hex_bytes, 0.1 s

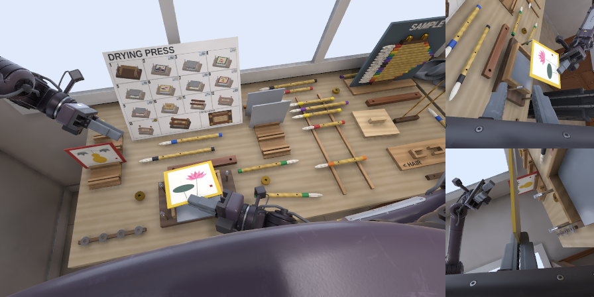R -70 519 161, -93 15 35, 5 96 -28, 2. L -282 476 328, 82 52 -22, 27 -71 -66, 35. Base. Head -12 59. Camera 1456, 0 86 51, 100 0 0

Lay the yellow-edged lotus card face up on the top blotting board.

81D8B38077C4833844FF576278377B8E37C094CAFA800800800800800
